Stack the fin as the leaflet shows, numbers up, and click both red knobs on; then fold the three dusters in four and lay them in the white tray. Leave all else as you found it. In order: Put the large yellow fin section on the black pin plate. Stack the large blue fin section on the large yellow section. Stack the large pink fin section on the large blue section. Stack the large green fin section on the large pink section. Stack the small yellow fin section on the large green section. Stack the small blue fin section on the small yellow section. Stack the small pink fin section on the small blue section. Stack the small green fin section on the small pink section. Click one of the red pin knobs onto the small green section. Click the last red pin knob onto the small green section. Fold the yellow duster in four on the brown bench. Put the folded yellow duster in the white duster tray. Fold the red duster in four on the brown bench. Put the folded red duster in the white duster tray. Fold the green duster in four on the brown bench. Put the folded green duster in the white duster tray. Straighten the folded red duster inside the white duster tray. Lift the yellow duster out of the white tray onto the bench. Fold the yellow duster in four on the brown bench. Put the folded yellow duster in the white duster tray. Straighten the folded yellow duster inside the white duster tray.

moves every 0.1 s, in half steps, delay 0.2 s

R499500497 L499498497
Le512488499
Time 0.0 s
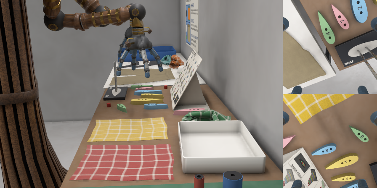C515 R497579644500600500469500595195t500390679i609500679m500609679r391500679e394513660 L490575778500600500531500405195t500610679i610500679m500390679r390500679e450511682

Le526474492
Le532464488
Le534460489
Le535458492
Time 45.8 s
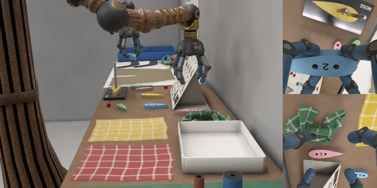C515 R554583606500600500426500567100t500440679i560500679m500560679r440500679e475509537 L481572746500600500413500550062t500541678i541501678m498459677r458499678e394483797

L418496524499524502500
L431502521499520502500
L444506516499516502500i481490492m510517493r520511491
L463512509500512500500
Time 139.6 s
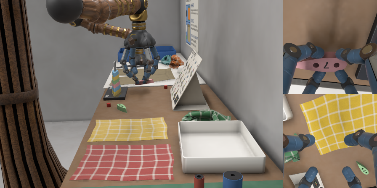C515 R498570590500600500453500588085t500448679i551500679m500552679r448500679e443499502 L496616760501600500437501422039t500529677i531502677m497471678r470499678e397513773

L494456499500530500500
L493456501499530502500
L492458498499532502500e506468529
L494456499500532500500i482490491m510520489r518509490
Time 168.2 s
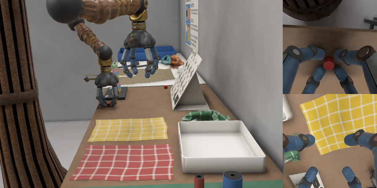C515 R499570590500600500453500588085t500448679i551500679m500552679r448500679e443499502 L451630681500600500426500567032t500525679i526500679m500473679r473500679e399520763

Lt500494500i495500500m500505500r505500500
Lt500494500i495500500m500505500r505500500
Lt500494500i495500500m500505500r505500500
Lt500500499i499500500m500501500r506500500
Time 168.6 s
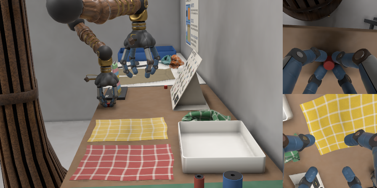C515 R499570590500600500453500588085t500448679i551500679m500552679r448500679e443499502 L451630681500600500426500567020t500518679i521500679m500479679r479500679e399520763

Lt500498499i498500499m500503499r501500500
Lt500488494i485500492m500516492r513500492
Lt500480489i473500484m500527484r524500484
Lt500481489i474500484m500527484
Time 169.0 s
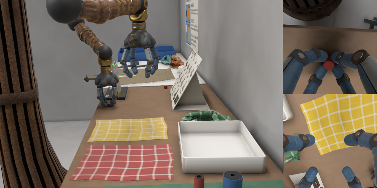C515 R499570590500600500453500588085t500448679i551500679m500552679r448500679e443499502 L451630681500600500426500567019t500517680i520500680m500479680r482500680e399520763

Lm500527483r522501486
Li475499484
Li475498484r522502486
Lt500482489i474497484m499527483r523502486
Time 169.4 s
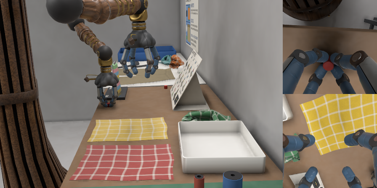C515 R499570590500600500453500588085t500448679i551500679m500552679r448500679e443499502 L451630681500600500426500567015t500515679i518501679m500480679r484499678e399520763

hold
Lt500481489i473497483m499528482r524502485
Lt500481488i472497482m499529481r525503484
Lm499530481
Lt500480488i471497481m500530480r526503483
Lm500531480
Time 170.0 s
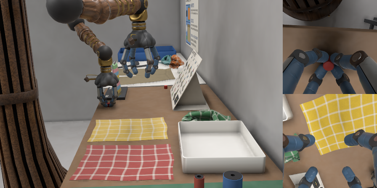C515 R499570590500600500453500588085t500448679i551500679m500552679r448500679e443499502 L451630681500600500426500567014t500515679i518501679m500481679r484499678e399520763

Lt500479487i470496480m500532479r527503482
L497496501i469496479m499532478r528503481
L497492501t500478486m499533478
L497484501i468496478m500534477r529503480
L498472499
L497460501t500477485i467496477m500535476r530503479
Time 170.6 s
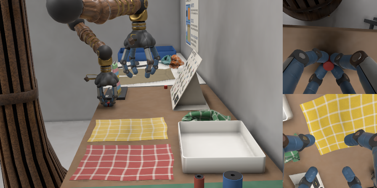C515 R499570590500600500453500588085t500448679i551500679m500552679r448500679e443499502 L451629681500600500426500567014t500515679i518501679m500481679r484499678e399520763

L498450504i466496476m500535475
L499442511e495486520
L499436522
L499432530
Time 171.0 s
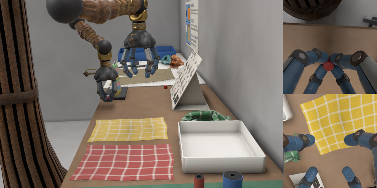C515 R499570590500600500453500588085t500448679i551500679m500552679r448500679e443499502 L451621681501600500426500567014t500514679i518501679m500481679r484499678e399518766

L501428536
L502428538
L501428540
L500430542t501477485i466495476
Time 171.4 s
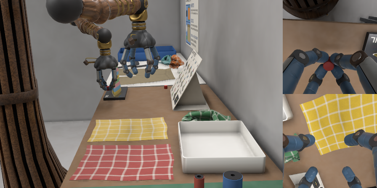C515 R499570590500600500453500588085t500448679i551500679m500552679r448500679e443499502 L451605687501600500426500567014t500515679i518501679m500481679r484499678e398512774

L502436549
L501446555500502500500
L503454565500504500500
L502460572499504502500
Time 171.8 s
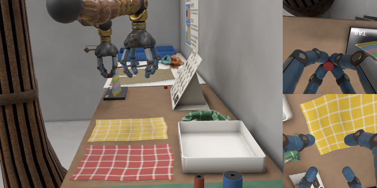C515 R499570590500600500453500588085t500448679i551500679m500552679r448500679e443499502 L452590697501600500426500567014t500514679i518501679m500481679r484499678e395503783

L501462573499504502500
L501462573500504500500
L501462573500504500500
L504464572
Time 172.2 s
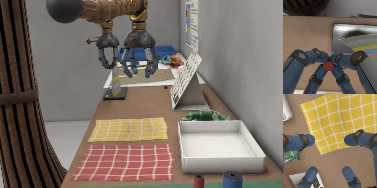C515 R499570590500600500453500588085t500448679i551500679m500552679r448500679e443499502 L453581712500600500428501570014t500514679i518501679m500481679r484499678e390492793

L503468574500502500500t501477485i466494476r530504479
L504478577500504500500
L503490579
L505496579
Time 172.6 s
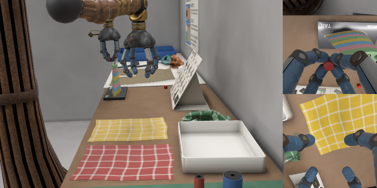C515 R498570590500600500453500588085t500448679i551500679m500552679r448500679e443499502 L454573729501600499430501571014t500514679i518501679m500481679r484499678e382479801

L505498579
L505502571
L502504558
L500510542
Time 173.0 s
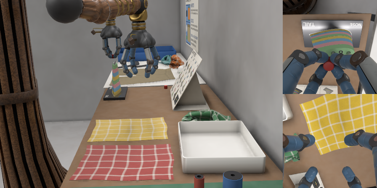C515 R498570590500600500453500588085t500448679i551500679m500552679r448500679e443499502 L456571747500600499431501572014t500515679i518500679m500481679r484499678e374471805

L500514524
L499516511
L498514504502500501500
L498508499
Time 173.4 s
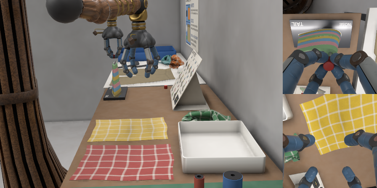C515 R498570590500600500453500588085t500448679i551500679m500552679r448500679e443499502 L457574757500600499431501572014t500515679i518500679m500481679r484499678e371469806

hold
hold
hold
hold
hold
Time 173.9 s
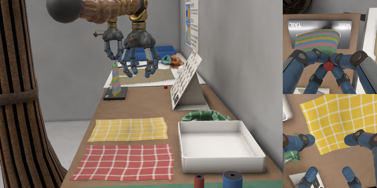C515 R498570590500600500453500588085t500448679i551500679m500552679r448500679e443499502 L457576757500600500431500572014t500515679i518500679m500481679r484499678e371469805

L497498497
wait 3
Lt501477486i466494476m501536475r530503480
L501500498t501477486
L501502498t501477486
L498504499t501477485
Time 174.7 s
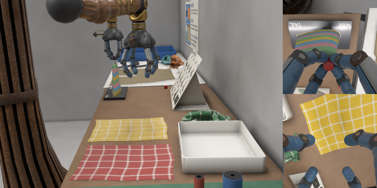C515 R498570590500600500453500588085t500448679i551500679m500552679r448500679e443499502 L457576757500600500431500572014t500515679i518500679m500481679r484499678e371470805

L498504499
L498504499
L498504499
L498504499
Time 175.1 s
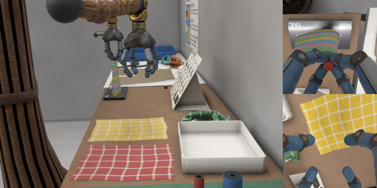C515 R498570590500600500453500588085t500448679i551500679m500552679r448500679e443499502 L457577757500600500431500572014t500514679i518500679m500481679r484499678e372470805

L498504499t501477485
Lt501477485
L498502499t501477485
L499504497t501477485
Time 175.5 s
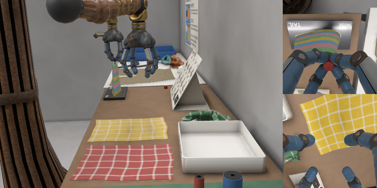C515 R498570590500600500453500588085t500448679i551500679m500552679r448500679e443499502 L457578757500600500431500572014t500514679i518500679m500481679r484499678e372471805

L499504497t501477485
L498504499t501477485i466494475m501536474
L498504499t501477485r529502480
L498504499t501477485
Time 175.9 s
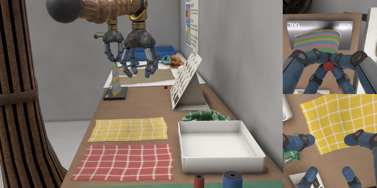C515 R498570590500600500453500588085t500448679i551500679m500552679r448500679e443499502 L457579757500600500431500572014t500514679i518500679m500481679r484499678e372471805

L498504499t501478485
L498504499t501478485
L498504499t501478485
L498504499t501478486
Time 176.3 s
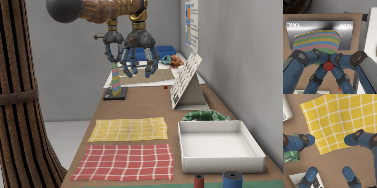C515 R498570590500600500453500588085t500448679i551500679m500552679r448500679e443499502 L457580757500600500431500572014t500514679i518500678m500481679r484499678e372472804

L498504499t501478486r529503480
L498504499t501478486i466494476
L498506499t501478486
L498508499t501478486
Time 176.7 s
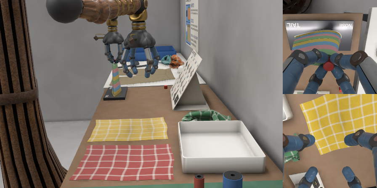C515 R498570590500600500453500588085t500448679i551500679m500552679r448500679e443499502 L457581757500600500431500572014t500514678i517500678m500481679r484499678e372473804

L498498499t501478486
Lt501478486
Lt501478486m502536474
Lt501478486
